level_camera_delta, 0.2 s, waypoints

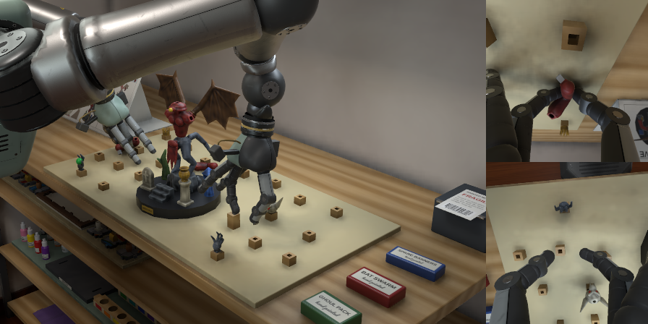R 5 552 1085, -14 98 -12, -67 0 75, 34, tips 0 -26 144, 23 102 129, 0 25 147, -23 102 129. L -303 607 1557, 22 94 25, -69 -3 73, 10, tips 0 15 144, 23 -92 138, 0 -12 146, -23 -96 135. Base. Camera 638, 0 39 92, 100 0 0

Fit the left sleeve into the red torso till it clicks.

R500500500500500500501t500500500i500500500m500500500r500499500 L500500500500500500490t500486494i500502501m500521490r500507505 B500500500
